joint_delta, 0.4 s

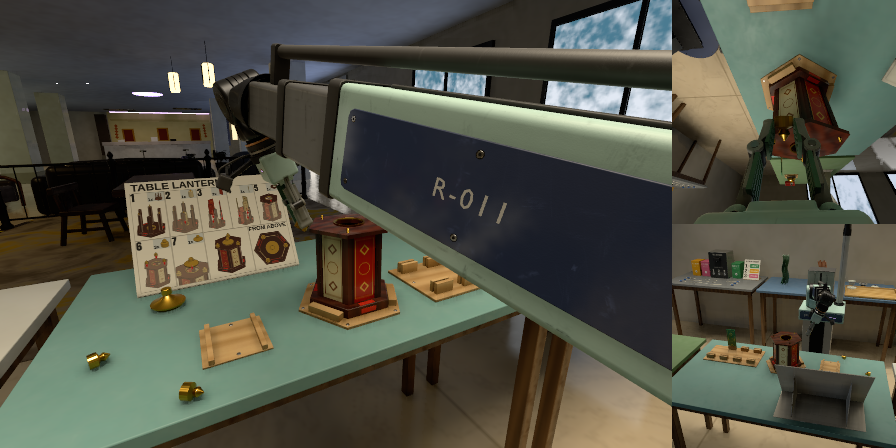R joints -10 103 83 83 -23 -107 -85, 649 23 225, -1 -39 -92, 100 -1 0, 24. Torso joints 663. Camera 102 209 365, 87 -42 -26, -43 -90 -2

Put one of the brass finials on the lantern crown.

R534497488488350602318491
